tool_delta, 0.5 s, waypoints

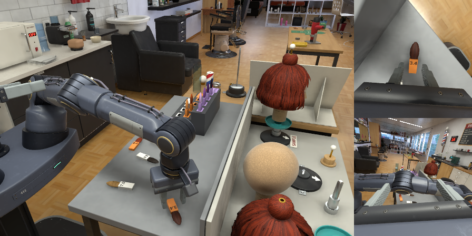R -327 201 523, 62 7 78, 77 -24 -59, 110. L -19 523 505, -5 99 13, -95 0 -31, 42. Base. Camera 559, -1 48 88, 100 2 0

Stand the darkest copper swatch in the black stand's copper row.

R500500500500500500500 L502500520500500500500 B500500500
